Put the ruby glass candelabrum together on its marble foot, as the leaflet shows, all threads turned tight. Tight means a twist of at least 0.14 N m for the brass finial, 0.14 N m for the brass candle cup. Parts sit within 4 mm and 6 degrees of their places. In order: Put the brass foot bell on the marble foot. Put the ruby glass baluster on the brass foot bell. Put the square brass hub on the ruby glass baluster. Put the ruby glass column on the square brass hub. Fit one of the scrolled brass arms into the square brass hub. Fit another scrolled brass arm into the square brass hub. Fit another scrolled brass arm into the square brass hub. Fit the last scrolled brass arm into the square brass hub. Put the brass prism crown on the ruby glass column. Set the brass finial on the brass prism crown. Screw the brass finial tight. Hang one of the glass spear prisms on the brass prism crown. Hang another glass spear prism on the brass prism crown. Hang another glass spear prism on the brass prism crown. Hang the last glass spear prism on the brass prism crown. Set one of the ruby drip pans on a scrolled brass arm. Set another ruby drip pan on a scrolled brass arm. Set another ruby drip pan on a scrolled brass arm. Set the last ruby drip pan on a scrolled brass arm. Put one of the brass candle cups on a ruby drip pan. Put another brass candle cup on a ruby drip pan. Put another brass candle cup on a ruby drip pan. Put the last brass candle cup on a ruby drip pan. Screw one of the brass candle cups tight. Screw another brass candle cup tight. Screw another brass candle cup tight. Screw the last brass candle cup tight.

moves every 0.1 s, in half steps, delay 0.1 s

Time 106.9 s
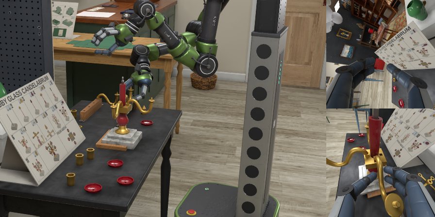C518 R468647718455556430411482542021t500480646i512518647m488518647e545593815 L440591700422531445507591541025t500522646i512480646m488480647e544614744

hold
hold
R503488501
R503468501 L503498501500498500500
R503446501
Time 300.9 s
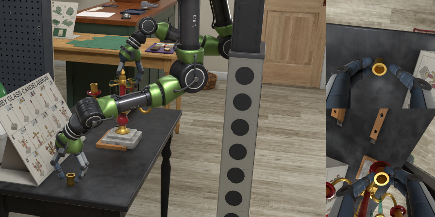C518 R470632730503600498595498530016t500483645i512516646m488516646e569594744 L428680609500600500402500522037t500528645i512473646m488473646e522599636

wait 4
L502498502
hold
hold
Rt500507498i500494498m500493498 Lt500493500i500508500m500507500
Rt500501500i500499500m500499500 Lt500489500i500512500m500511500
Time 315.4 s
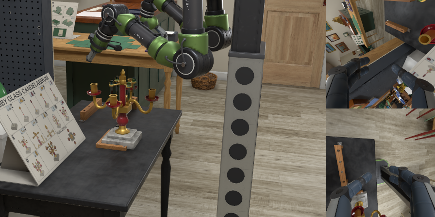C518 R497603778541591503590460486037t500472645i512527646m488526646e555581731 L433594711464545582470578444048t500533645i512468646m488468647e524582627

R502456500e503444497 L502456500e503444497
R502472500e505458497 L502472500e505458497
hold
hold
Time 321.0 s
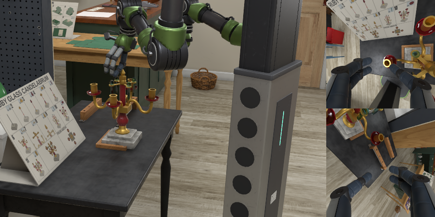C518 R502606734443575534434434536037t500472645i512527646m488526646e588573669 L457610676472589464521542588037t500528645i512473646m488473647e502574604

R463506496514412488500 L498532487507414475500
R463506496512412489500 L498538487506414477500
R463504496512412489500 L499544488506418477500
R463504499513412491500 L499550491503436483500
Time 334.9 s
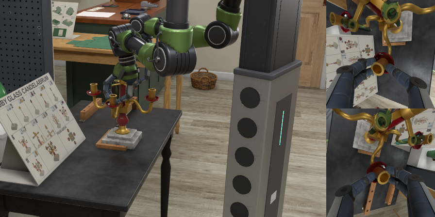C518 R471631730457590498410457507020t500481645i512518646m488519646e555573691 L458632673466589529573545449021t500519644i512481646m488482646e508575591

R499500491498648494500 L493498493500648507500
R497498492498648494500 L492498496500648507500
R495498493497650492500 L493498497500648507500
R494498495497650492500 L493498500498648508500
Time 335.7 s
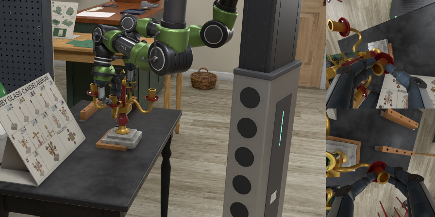C518 R469631729507592538516462591020t500481645i512518646m488518646e547572692 L456632673529589535439546435021t500519644i512481646m488482646e504575597

R493498505498648494500 L497498507500648507500
R495498506500648493500 L498498508502648506500
R496498508501648494500 L501498509502648506500
R498498508501646494500 L503496508502646506500
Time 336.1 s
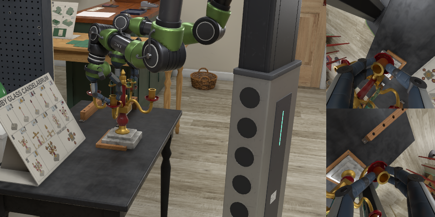C518 R469631730537591517577460549020t500481645i512518646m488518646e541569695 L456632674543590502410543503021t500519644i512481646m488482646e500574603

R500500507499630496500 L505496507502628506500
R502498506499606496500 L505498504502604506500
R502498503501566497500 L506498501502566503500
R503498501502534499500 L503498498501534502500
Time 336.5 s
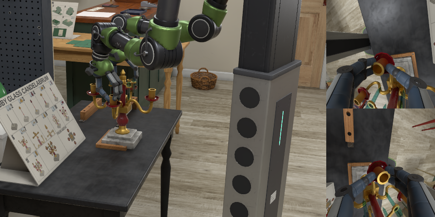C518 R469632731541590488589457487020t500481645i512518646m488518646e539568698 L456632674532591475432540562020t500520645i512482646m488482646e499574605

hold
hold
R501498497
hold
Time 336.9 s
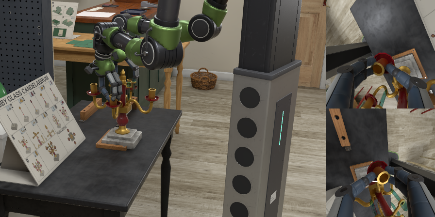C518 R469632731540590485588457479020t500481645i512518646m488518646e540569698 L456632674529592473438540568020t500520645i512482646m488483646e499574605

Rt500505499i500497499m500496499 L502498499500502500500t500496499i500503499m500503499
R502498499500502500500t500499500i500499500m500499500 Lt500501500i500501500m500501500
R501496497500486500500t500498500i500502500m500502500 L501496497500488500500t500502500i500498500m500498500
R502492496501460502500t500497500i500503500m500503500 L499492496501460497500t500503500i500497500m500497500
R502490492499422503500t500497500i500504500m500504500 L497490492499422496500t500503500i500496500m500495500
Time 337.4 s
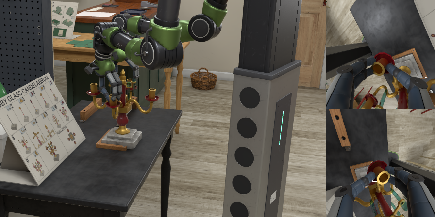C518 R469631731541590486588457482023t500479645i512519647m488520646e539568698 L456631674530592473437540566024t500522645i512481647m488482646e499574605

R503490491501388504500t500494500i500507500m500506500 L498492490501388494500t500505500i500494500m500494500
R504494488500366507500 L499496488499366496500t500504500m500494500
R506496488501356509500 L499498488499356496500i500496500
R506498488501354509500m500502500 L502498489498354494500
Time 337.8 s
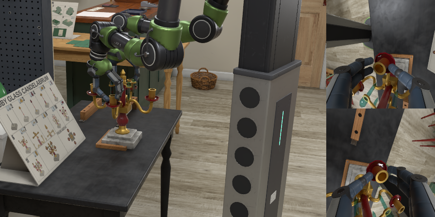C518 R469630730539591512584459537035t500473645i512525647m488525646e542570695 L456630673542591497411542517034t500527645i512475647m488475646e500574602

R509498492500352507500 L502500489500354493500
R508500494500352507500 L505500489500352493500m500499501
R509500496500352507500 L507500493499352496500
R510500498500352507500 L508500494498352494500
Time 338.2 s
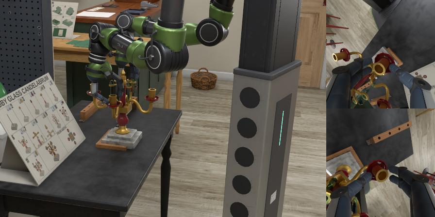C518 R470630730513592536530462587037t500473645i512526647m488526647e549572692 L456630672534589531429546446036t500527645i512474647m488474646e504575596

R512498499502352506500 L511500495498352494500
R511498502502352506500 L509498496500352493500
R511500502502352506500 L510498498498352494500
R509500506500352507500 L509498499500352493500
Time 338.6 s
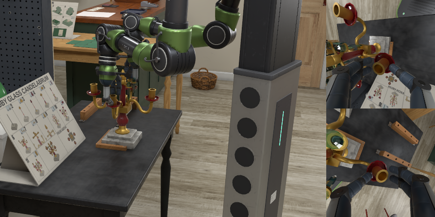C518 R471630730478592533456460580037t500473645i512526647m488526647e554573690 L457630672502588547495547412037t500527645i512474647m488473647e508575592

R506500505500352507500 L511500502500354493500
R506500508502352506500 L509500503500352493500
R505500507502352506500 L508500504500352493500
R503498508502352506500 L506498505500352493500
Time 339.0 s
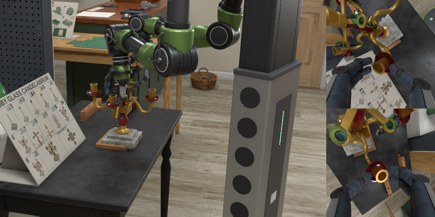C518 R471630731457590504412457521037t500473645i512526647m488526647e555573691 L458630673469589534564546438037t500527645i512474647m488473647e508575591

R500498507502352506500 L505498507500352493500
R497498507502350506500 L503498508500352493500
R497498507503350508500 L503498508502352492500
R497500507502362506500 L500498507502362492500
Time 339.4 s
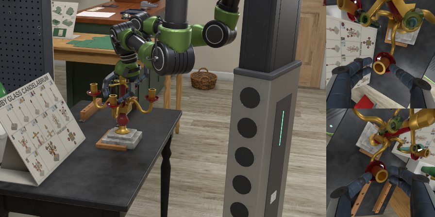C518 R470630731465589469428454449037t500473645i512526647m488526647e550572695 L458630674457590501590543507037t500527645i512474647m488473647e506575596

R498500504503382505500 L501498504501382494500
R497498502503414505500 L501498502499414496500
R499498498502450503500 L501498502502450499500
hold
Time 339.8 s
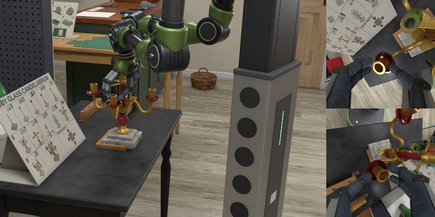C518 R470630732488588454475453416037t500473645i512526647m488526647e546571697 L458630674468592476569540560037t500527645i512474647m488473647e504575600

hold
L502500496
hold
R502500499t500504500i500496500m500496500 Lt500497501i500504500m500505500
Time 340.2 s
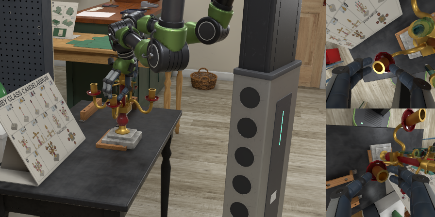C518 R470630732490588454479453414037t500473645i512526647m488526647e546571697 L458630674469592475566540564037t500527645i512474647m488473647e504575600

R502504499t500511500i500488500m500488500 L501504497t500489501i500512500m500513500
R502508499t500511500i500488500 L501510497t500489500
R503508498t500502499i500498499m500498499 Lt500497499i500503499m500503499
Rt500504498i500497498m500497498 Lt500495497i500504498m500503498
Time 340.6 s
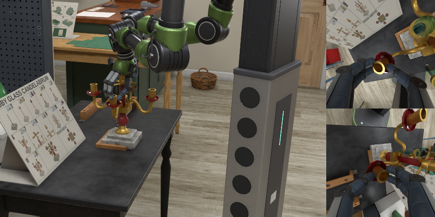C518 R470631732490588454479453414021t500480646i512519647m488519647e546571697 L458631674469592475566540564022t500520646i512480648m488482648e504575600

Rt500508496i500494497m500494497 Lt500492496i500508496m500506496
R501502497i500492498 Lt500491497m500507497
Rt500508498i500492498m500493498 Li500509498m500507498
R501500497500504500500 L502500499500504500500t500494498i500507498m500506499
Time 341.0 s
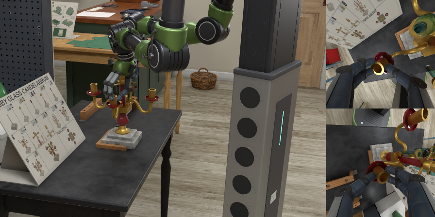C518 R470632732490588454479453414020t500482644i512519646m488519646e546571697 L458631674469592475566540564021t500519644i512481646m488482646e504575600

R502500496500526500500m500493498 L502500496498528501500t500493498i500508498
R505500497501556497500 L504500495499558503500t500492498i500509497m500507498
R507500493499594496500 L504500492501594504500
R509498492498622494500 L505500489501622504500
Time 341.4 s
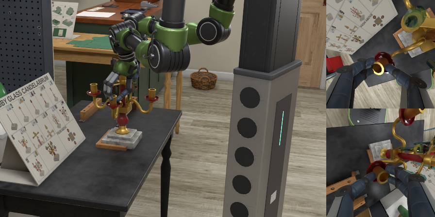C518 R470632732479588458458453422020t500481644i512518646m488519646e549571696 L458631674463591484579541545020t500519644i512481646m488482646e505575598

R509498489497640492500 L504500488499638506500
R506500488497648492500 L501500487499646506500
R505500487497648492500 L499502488500648507500
R504500488497648492500 L498502490500648507500
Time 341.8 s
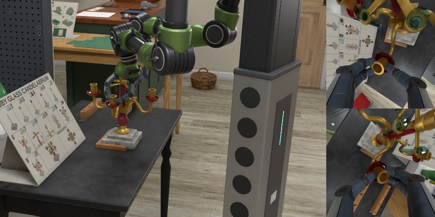C518 R471631731458589484413455478020t500481644i512518646m488519646e554573692 L458631673459590517586544475020t500519645i512481646m488482646e508575592

R501500487497648492500 L498500490500648507500
R499500488497648492500 L494500492499648506500
R498500490497648492500 L493500493497648507500
R496500491497648492500 L492500496498648508500
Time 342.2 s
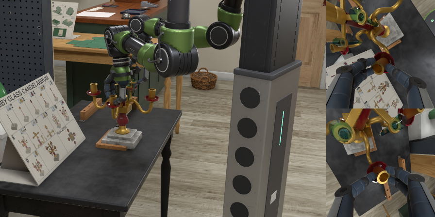C518 R471631730464591519425459551020t500482644i512518646m488519646e555574690 L457631672483589543537546420020t500519645i512481646m488482646e509575591

R493500493497650492500 L492500498498648508500
R493500493498650494500 L493500500500648507500
R492500496498650494500 L492500503500648507500
R492498498498648494500 L492500503500648507500
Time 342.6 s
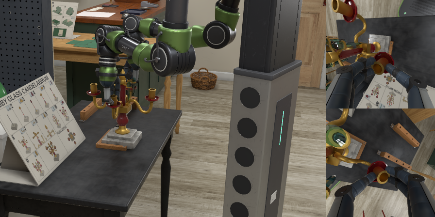C518 R470631729493592538488461591020t500482644i512518646m488519646e551573691 L457632672518588543463547420020t500519645i512481646m488482646e506575594

R493500500498648494500 L495498506500648507500
R492500503498648494500 L497498507500648507500
R493500505498648494500 L497498507501648509500
R497498507498648494500 L498498508501648509500
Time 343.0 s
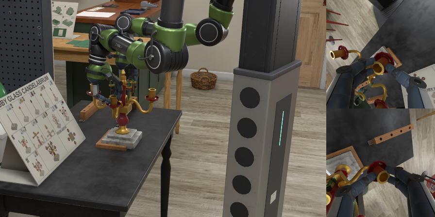C518 R469632730527592528559461571020t500481644i512518646m488519646e544571694 L456631673542590516414544475020t500519645i512481646m488482646e501575600

R497498507500648493500 L503500508501648509500
R498498508500646493500 L503498508500646507500
R500500507501628494500 L506498505501630504500
R500500507499604496500 L505498504501606504500
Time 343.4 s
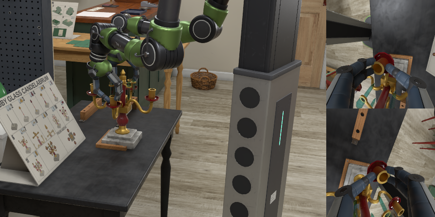C518 R469631730542591497590458506020t500481644i512518646m488519646e540569697 L456631674537591482422541547020t500519645i512481646m488483646e499574605

R501498504501566497500 L506500501501566502500
R501498502502534499500 L503500498501534502500
R502498499502512499500
Lt500496499i500507498m500503499
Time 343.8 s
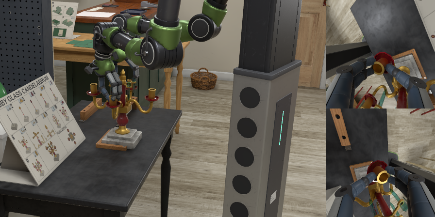C518 R469631731541590485588457479020t500481644i512518646m488519646e539568698 L456631674529592473438539568020t500519645i512481646m488483646e499574605

Lt500495499m500504499
Lt500493498i500508497m500505498
R502500499500500500500t500504499i500497499m500497499 Lt500496499i500504499m500503499
R502498499500502500500t500499500i500499500m500499500 L503500498500502500500t500499500i500499500m500500501
R502496496500488500500t500498500i500502500m500502500 L502496496499488498500t500501500i500498500m500498500
R501492494501460502500t500497500i500503500m500503500 L501492494501460497500t500503500i500497500m500497500
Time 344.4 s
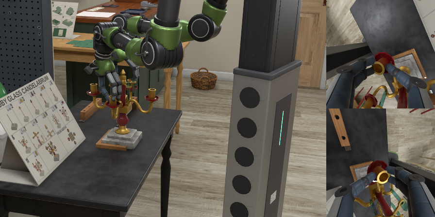C518 R469631731541590485588457480022t500480645i512519646m488520646e539568698 L456631674529592473438539568023t500520645i512480646m488482647e499574605

R502490492501422504500t500497500i500504500m500504500 L499490491499422496500t500504500i500496500m500496500
R503492491502388506500t500495500i500506500m500505500 L498492490501388494500t500506500i500495500m500493500
R504494488500366507500t500495500 L498496490501368494500t500505500
R506496488500356507500m500503500 L499498488499356496500t500503500i500497500
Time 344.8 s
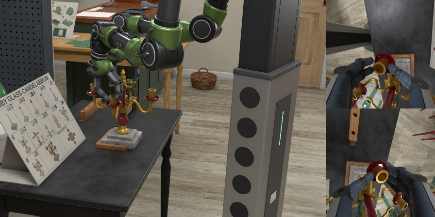C518 R469630730540591508587459528032t500475645i512525646m488524646e541569696 L456630673541591492413542527034t500526645i512475646m488476646e500574603

R506498488500354507500t500497501i500502500 L502498489498354494500
R509498492500352507500 L502500489498352494500m500499500
R508500494500352507500 L504500492498352494500
R509498496500352507500m500501500 L507500493498352494500
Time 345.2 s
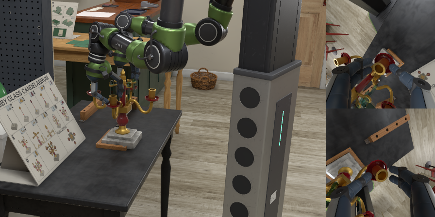C518 R470630730518592534539461584037t500472646i512526646m488526646e547572692 L456630672537589527424545454036t500527645i512474646m488474646e503575598

R510500498500352507500 L508498494499352496500
R512498499500352507500 L510500493499352496500
R511500502500352507500 L509498496501352494500
R509500503500352507500 L510500498500352493500
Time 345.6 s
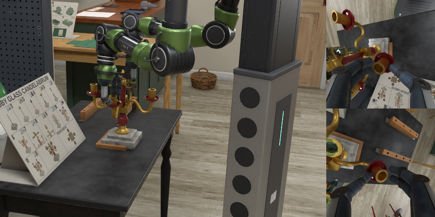C518 R470630730482592535464461585037t500472646i512526646m488527646e553573690 L457630672506588546485547413036t500527645i512474646m488474646e508575592

R509500506502352506500 L510500500500352493500
R507500507502352506500 L511500502500352493500
R507500507502352506500 L509498503500352493500
R505500507502352506500 L508498504500352493500
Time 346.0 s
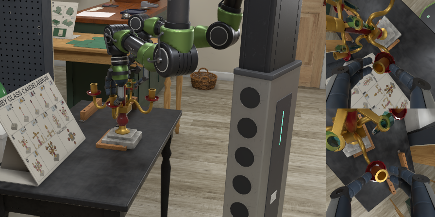C518 R471630731458591509415458530037t500472646i512526646m488527646e555574691 L458630673472589537557546432036t500527645i512474646m488474646e509575590

R502498506502350506500 L506498505500352493500
R500498507502350506500 L505498507500352493500
R497500507502350506500 L505500507502352492500
R496500508503352508500 L503500508502352492500
